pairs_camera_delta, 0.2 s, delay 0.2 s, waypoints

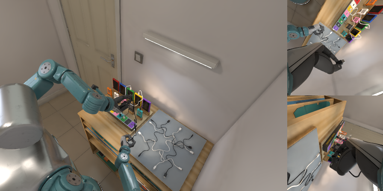R -70 291 1018, 63 -7 78, -67 -56 49, 0, tips 18 37 105, 19 53 108, 6 43 65. L -67 17 769, 75 -42 51, 4 -74 -67, 3, tips 17 -33 124, 17 -58 125, 7 -45 63. Base. Camera 1843, 9 -70 -71

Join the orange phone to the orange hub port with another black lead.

R: position x=+37 y=-61 z=-48 rotation rx=-2.4 ry=-4.4 rz=-0.2 thumb thumb_x=+3 thumb_y=+22 thumb_z=-15 index index_x=+4 index_y=-21 index_z=-17 middle middle_x=+0 middle_y=+1 middle_z=-2 | L: position x=+0 y=+0 z=-1 grip=-3 thumb thumb_x=+3 thumb_y=-25 thumb_z=-9 index index_x=+4 index_y=+24 index_z=-11 middle middle_x=+0 middle_y=+0 middle_z=+0 | base forward=+0 left=+0 turn_left=+0.0
